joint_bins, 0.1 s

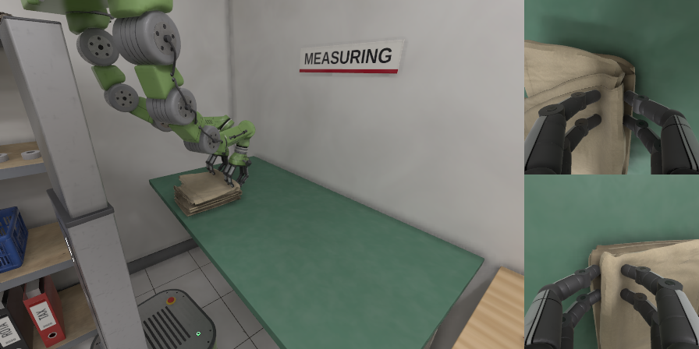R joints -19 18 15 58 140 130 -18, 469 -32 73, -26 5 -97, -95 16 26, 25, tips 19 -21 147, 18 20 147, -18 19 147, -18 -20 147. L joints -7 14 29 42 134 127 -48, 498 149 73, -26 5 -96, 95 -16 -27, 28, tips 18 22 147, 18 -22 147, -18 -21 147, -18 22 147. Torso joints 847. Base. Camera -216 -860 566, 67 63 -39, 69 -72 1

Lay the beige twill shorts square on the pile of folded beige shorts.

128 129 128 128 128 127 129 64 128 125 128 128 132 128 128 132 128 128 124 128 127 125 128 132 129 125 131 64 128 131 128 128 125 128 128 125 128 128 130 128 128 128 128 128
